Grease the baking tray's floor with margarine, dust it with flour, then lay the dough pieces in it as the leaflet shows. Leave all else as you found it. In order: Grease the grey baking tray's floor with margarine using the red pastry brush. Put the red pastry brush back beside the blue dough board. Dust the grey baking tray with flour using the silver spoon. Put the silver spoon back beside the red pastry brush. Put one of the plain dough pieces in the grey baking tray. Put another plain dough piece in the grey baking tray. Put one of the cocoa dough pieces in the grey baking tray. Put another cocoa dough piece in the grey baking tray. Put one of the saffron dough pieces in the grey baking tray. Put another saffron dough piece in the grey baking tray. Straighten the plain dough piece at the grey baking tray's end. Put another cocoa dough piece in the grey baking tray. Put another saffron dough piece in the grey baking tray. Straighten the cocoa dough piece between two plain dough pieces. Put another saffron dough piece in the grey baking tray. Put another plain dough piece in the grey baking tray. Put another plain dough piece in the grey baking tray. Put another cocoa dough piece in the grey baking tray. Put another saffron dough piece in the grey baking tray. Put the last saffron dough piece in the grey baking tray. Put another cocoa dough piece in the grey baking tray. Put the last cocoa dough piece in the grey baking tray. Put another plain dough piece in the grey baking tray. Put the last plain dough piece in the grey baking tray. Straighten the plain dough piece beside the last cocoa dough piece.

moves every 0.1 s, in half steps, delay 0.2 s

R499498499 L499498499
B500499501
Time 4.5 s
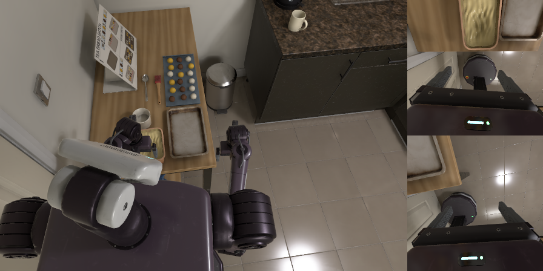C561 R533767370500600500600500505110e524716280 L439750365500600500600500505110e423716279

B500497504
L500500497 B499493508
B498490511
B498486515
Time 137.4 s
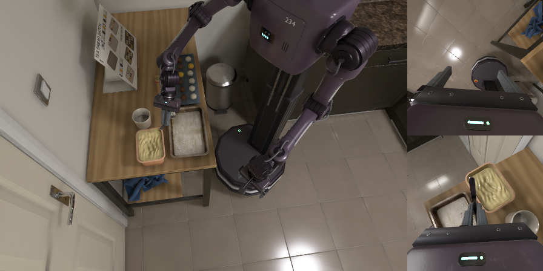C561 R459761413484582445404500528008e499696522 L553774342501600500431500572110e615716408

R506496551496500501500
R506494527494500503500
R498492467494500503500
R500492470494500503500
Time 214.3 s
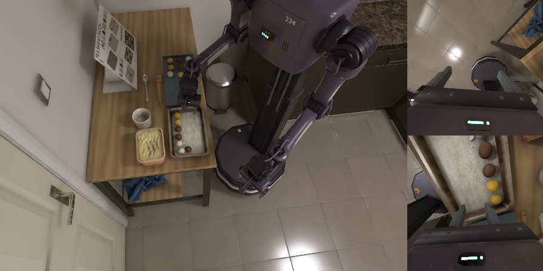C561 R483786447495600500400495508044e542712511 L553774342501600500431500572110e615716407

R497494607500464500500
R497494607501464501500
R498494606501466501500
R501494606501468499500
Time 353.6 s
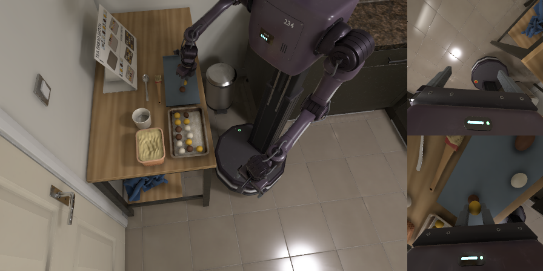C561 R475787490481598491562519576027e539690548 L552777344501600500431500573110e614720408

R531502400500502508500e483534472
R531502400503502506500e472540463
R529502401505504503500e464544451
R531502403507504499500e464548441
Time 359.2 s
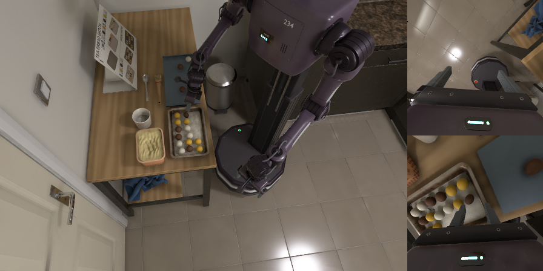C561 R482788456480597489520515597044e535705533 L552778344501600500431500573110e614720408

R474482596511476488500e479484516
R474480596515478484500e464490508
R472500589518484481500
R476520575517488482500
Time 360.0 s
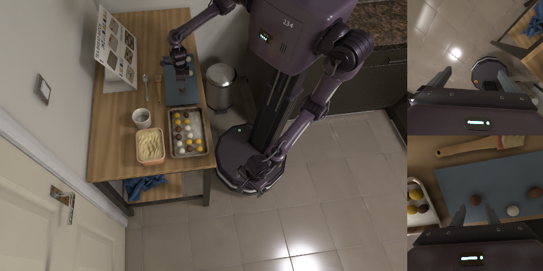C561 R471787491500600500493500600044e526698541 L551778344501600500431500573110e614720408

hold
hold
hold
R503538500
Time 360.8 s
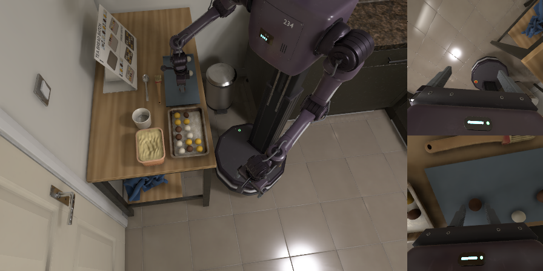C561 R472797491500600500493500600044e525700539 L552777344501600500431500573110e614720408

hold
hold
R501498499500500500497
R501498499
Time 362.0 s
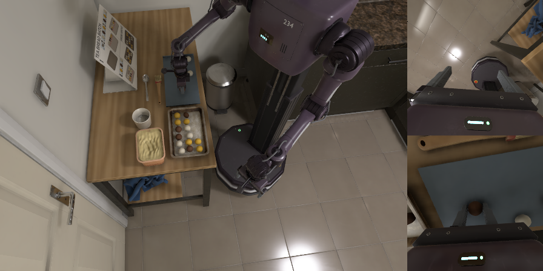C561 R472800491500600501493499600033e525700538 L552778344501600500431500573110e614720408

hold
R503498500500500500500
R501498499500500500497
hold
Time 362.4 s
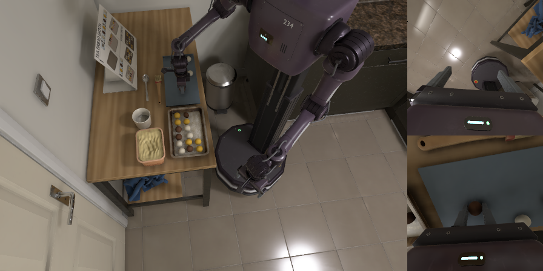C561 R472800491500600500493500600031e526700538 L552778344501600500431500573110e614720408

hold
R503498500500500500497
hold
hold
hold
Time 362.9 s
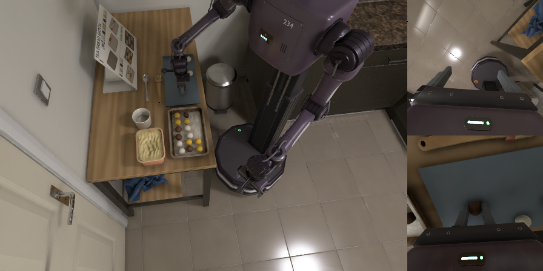C561 R472800491500600500493500600029e525700538 L552778344501600500431500573110e614720408

R503498500500500500497
hold
hold
hold
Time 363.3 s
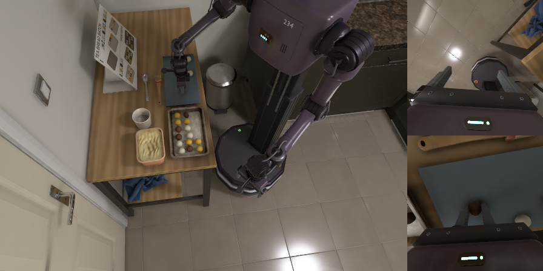C561 R472799491500600500493500600027e525700538 L552778344501600500431500573110e614720408

hold
hold
hold
hold
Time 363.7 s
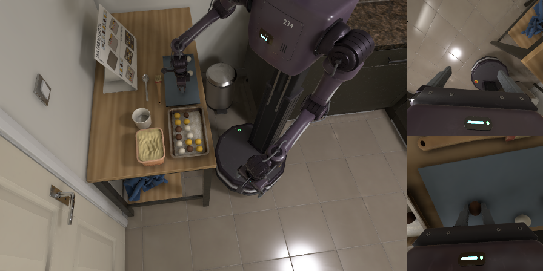C561 R472799491500600500493500600027e525700538 L552778344501600500431500573110e614720408

hold
hold
hold
hold
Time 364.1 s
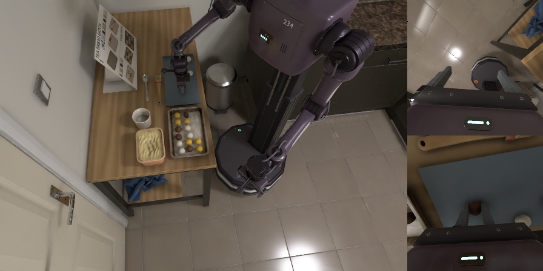C561 R472799491500600500493500600027e525700538 L552778344501600500431500573110e614720408

hold
hold
R501464499
R505432493499502501500
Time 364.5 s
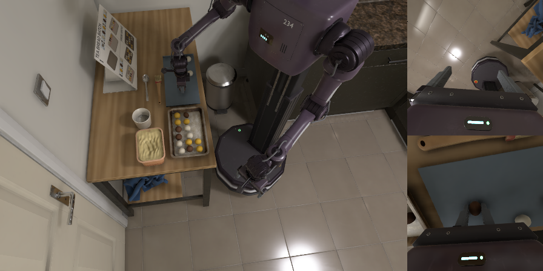C561 R472799491500600500493500600027e525700538 L552778344501600500431500573110e614720408

R515438465494506508500
R526462433488510516500
R532484412483516520500
R535502404483520520500
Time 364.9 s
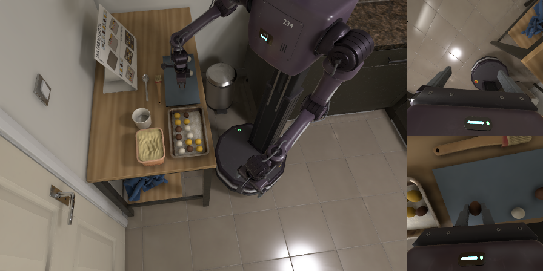C561 R473789487497600498495502600027e528699540 L552778344501600500431500573110e614720408

R538508402488524516500e525510489
R538506404492528512500e505516482
R538502404495532507500e496526469
R540500407499534501500
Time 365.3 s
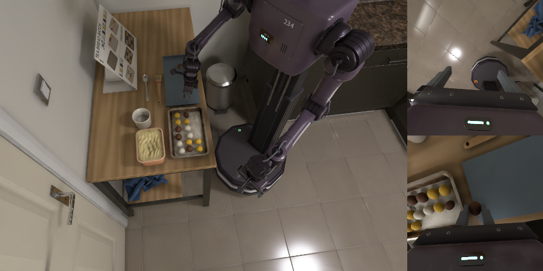C561 R480789467483598489509513599027e537701538 L552777344501600500431500573110e614720408

R538498407502532496500
R533494406502530490500
R531490403504526483500
R526490404505522479500
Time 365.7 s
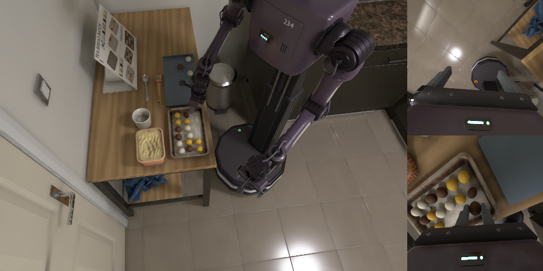C561 R488789446479598493533514593027e536708528 L552778343501600500431500573110e614720408

R522504408506518476500
R518520422504514478500
R512516454501508486500
hold
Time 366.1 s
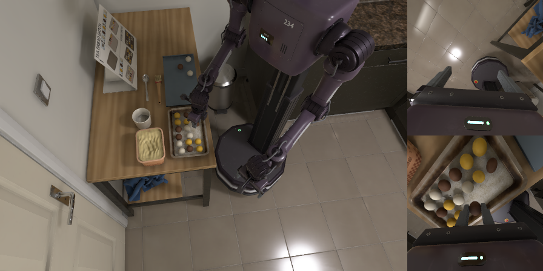C561 R493789425493600499550504586027e538718504 L552778343501600500431500573110e614720408

hold
hold
hold
hold
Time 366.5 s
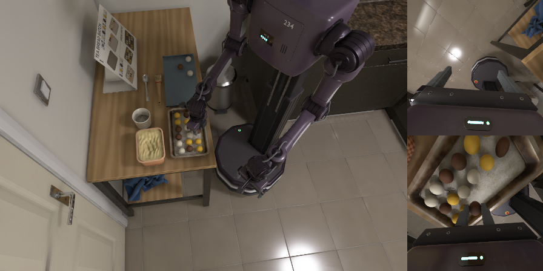C561 R495791418500600500554500584027e539719496 L552778343501600500431500573110e614720408

hold
hold
hold
hold
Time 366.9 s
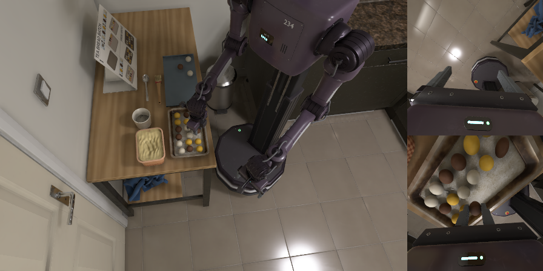C561 R494791419500600500554500584027e539719496 L552778343501600500431500573110e614720408

hold
hold
hold
hold
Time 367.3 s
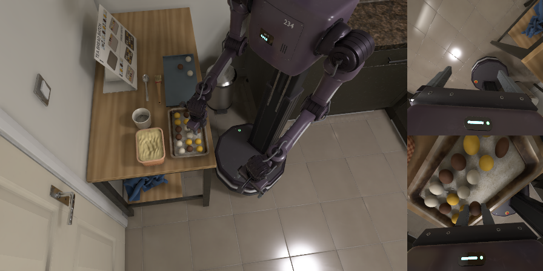C561 R495791419500600500554500584027e539719496 L552778343501600500431500573110e614720408

hold
hold
hold
hold
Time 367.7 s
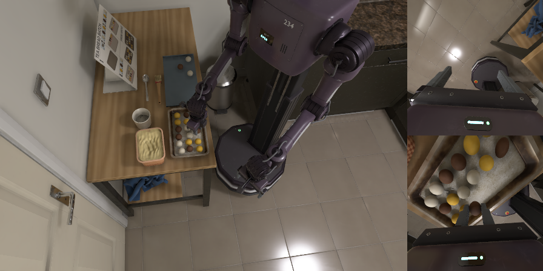C561 R495791419500600500554500584027e539719496 L552778343501600500431500573110e614720408

hold
R501498501500468500500
R501498501500434500500
R501500501500422500500
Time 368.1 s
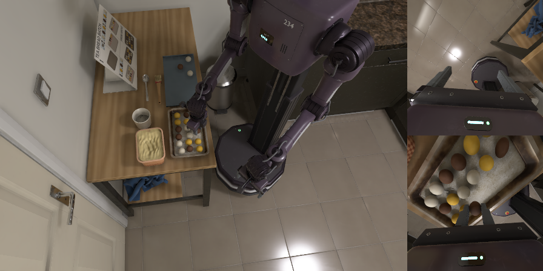C561 R495791419500600500554500584027e539719496 L552778343501600500431500573110e614720408

R500500503500424500500
R499498501500424500500
R500498500500424500500
R501498501500424500500e472500493
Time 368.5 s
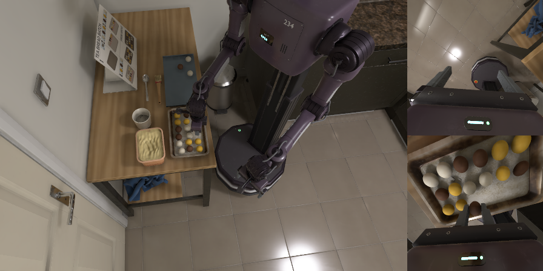C561 R495791419500600500502500600027e536719496 L552778343501600500431500573110e614720408

R503500503500424500500
R501498501500424500500
R501498501501430499500
R501498501501458499500
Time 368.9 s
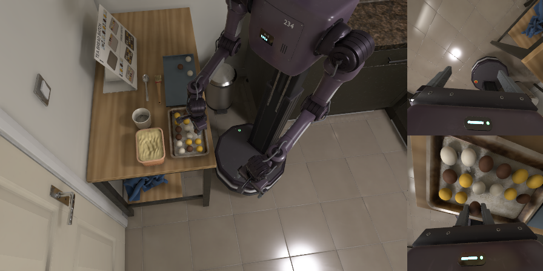C561 R495791419499600500445500584027e531719496 L552778343501600500431500573110e614720408

hold
hold
hold
hold
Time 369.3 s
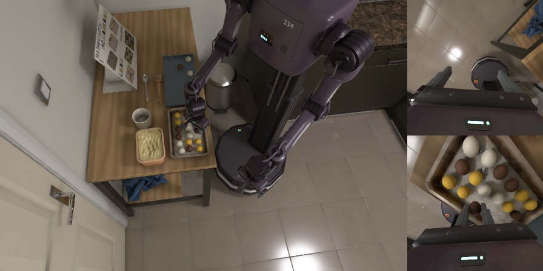C561 R495791419500600500420500561027e528719495 L552778343501600500431500573110e614720408

hold
hold
hold
hold
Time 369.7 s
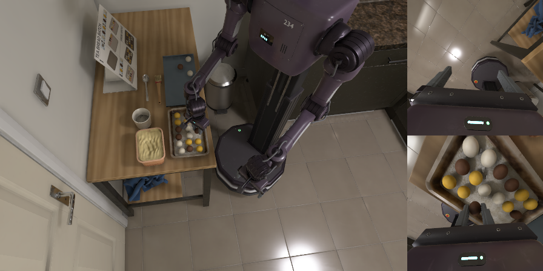C561 R495791419500600500421500561027e528719495 L552778343501600500431500573110e614720408

hold
hold
hold
hold
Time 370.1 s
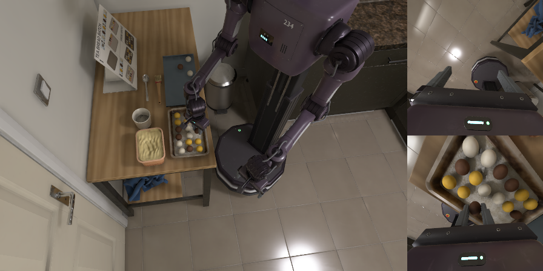C561 R495791419500600500421500561027e528719495 L552778343501600500431500573110e614720408

R504528502
R504556502
R500548506
R498526504499498501509
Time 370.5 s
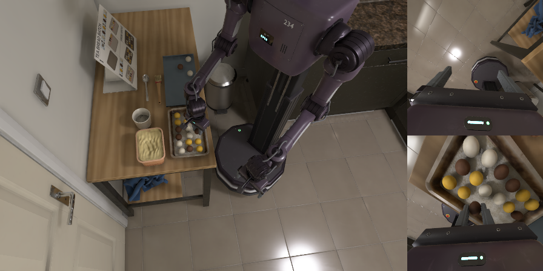C561 R495793418500600500421500561027e526719496 L552778343500600500431500573110e614720408

R501510501
R501502501
hold
hold
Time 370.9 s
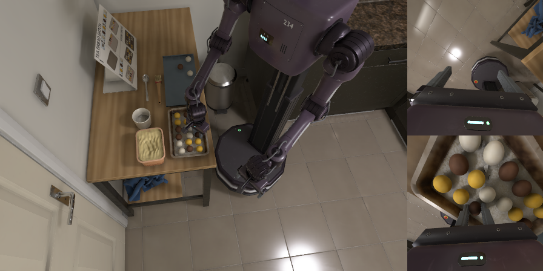C561 R495801419500600500420500560031e521718497 L552778343501600500431500573110e614720408

hold
hold
hold
R503462500
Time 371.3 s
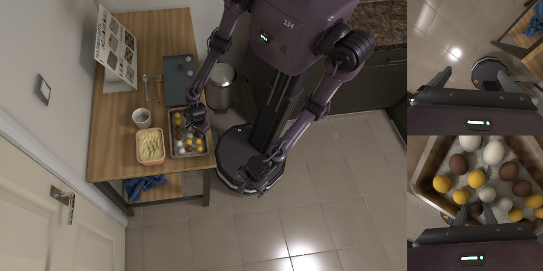C561 R495801419500600500420500560036e521718497 L552778343501600500431500573110e614720408

R501428507
R495434542498504504500
R486458580498506507508
R480482604498506510500
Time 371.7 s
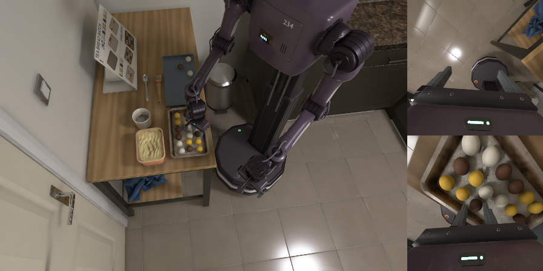C561 R495793419500600500420500560036e526719497 L552778343501600500431500573110e614720408

R477500612498506510500
R476506611498506510500e479454608
R476506608497506508500e476446605
R477504606498508507500
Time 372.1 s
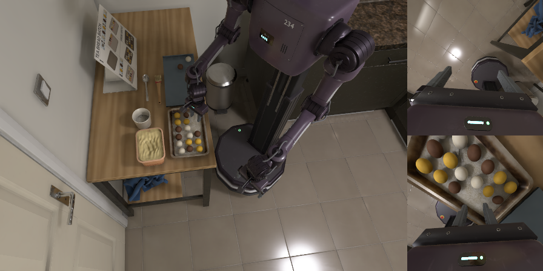C561 R491788439493600498423496564036e531715515 L552778343500600500431500573110e614720408

R477502606497510505500
R476500608497510503500
R474498606497510500500
R472496606497510497500
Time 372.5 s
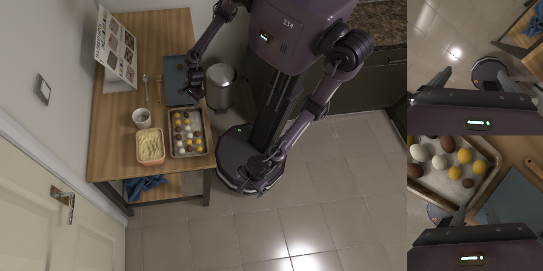C561 R485789463487599496428493569044e528702537 L552778343501600500431500573110e614720408

R470492605499512496500
R470490605500512494500
R473486605502510493500
R475484603502510493500
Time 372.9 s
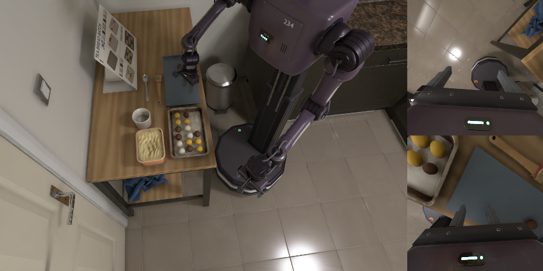C561 R479788487489599495434496575044e531691548 L552778344501600500431500573110e614720408

R475482603502508493500
R476480605503508492500
R476484605505508493500
R478504598505508493500
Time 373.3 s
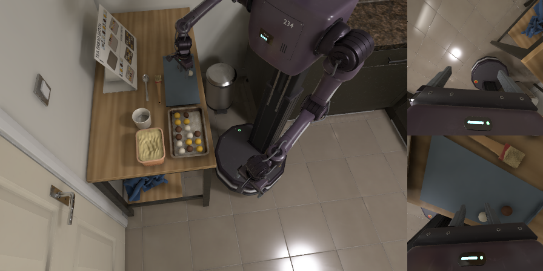C561 R472785510494600496439499579044e532683553 L552778344501600500431500573110e614720408

R483522585505506493500
R490516549
R498504515
hold
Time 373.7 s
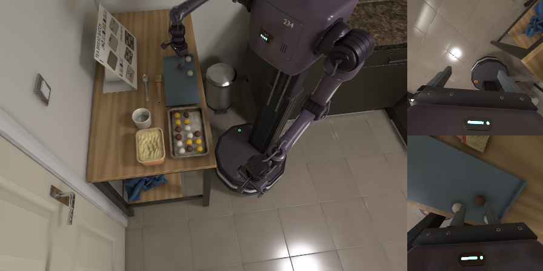C561 R467786532500600499444500583044e528679555 L552777344501600500431500573110e614720408

hold
hold
hold
R501500499
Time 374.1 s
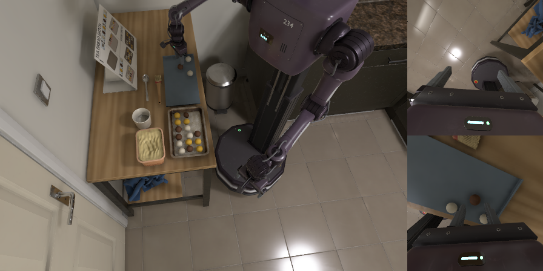C561 R466786534500600500444500583044e528679555 L552778343501600500431500573110e614720408

R503500497
hold
hold
hold
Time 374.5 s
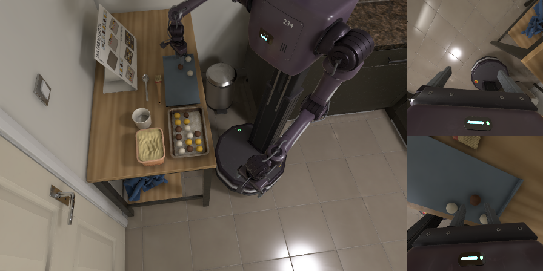C561 R466787534500600500444500583044e528680555 L552777344501600500431500573110e614720408

R504536502
R506572500
R503562500
R503532500
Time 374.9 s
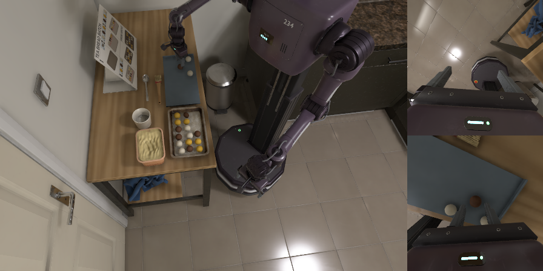C561 R467793534500600500444500583044e527681554 L552778344501600500431500573110e614720408

R504512502
hold
hold
R503498500500502500497
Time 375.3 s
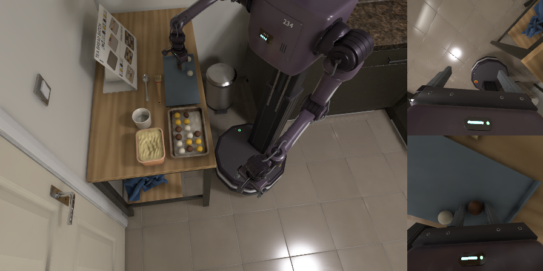C561 R467800534500600500444500583044e525685551 L552778344501600500431500573110e614720408

hold
R501498499
hold
hold
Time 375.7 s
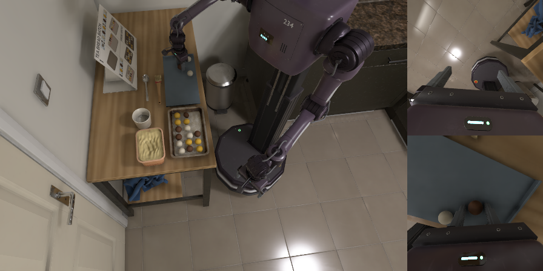C561 R467800534500600500444500583044e525686551 L552778344501600500431500573110e614720408

R503498500500500500497
hold
R503498500501498501497
hold
